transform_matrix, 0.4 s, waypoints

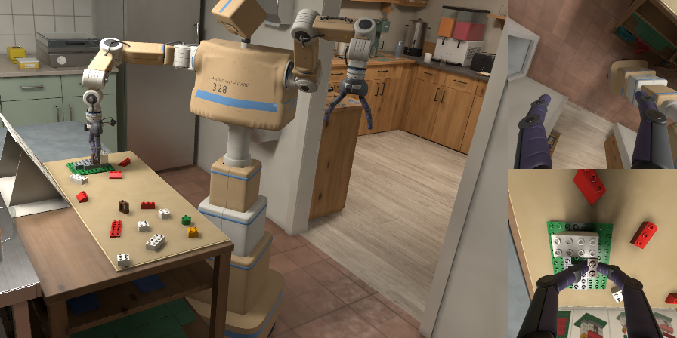R 386 -464 78, 1 1 -100, 56 83 1, 8, tips 0 -13 144, 0 12 146. L 300 500 384, 0 0 -100, 0 -100 0, 126, tips 0 75 146, 0 -74 147. Base. Camera 1877 733 831, -87 -30 -38, -36 93 9
right matrix: -0.827 0.562 0.008 0.386 0.562 0.827 0.011 -0.464 0.000 0.014 -1.000 0.078; gripper: 0.008; thumb: 0.000 -0.013 0.144; index: 0.000 0.012 0.146
left matrix: 1.000 0.000 -0.002 0.300 0.000 -1.000 0.000 0.500 -0.002 0.000 -1.000 0.384; gripper: 0.126; thumb: 0.000 0.075 0.146; index: 0.000 -0.074 0.147
base: 0.000 0.000 0.000

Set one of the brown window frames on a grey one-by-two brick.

right matrix: -0.827 0.563 0.007 0.387 0.563 0.826 0.010 -0.466 0.000 0.012 -1.000 0.076; gripper: 0.000; thumb: 0.000 0.015 0.128; index: 0.000 -0.031 0.115
left matrix: 1.000 0.000 -0.001 0.300 0.000 -1.000 0.000 0.500 -0.001 0.000 -1.000 0.383
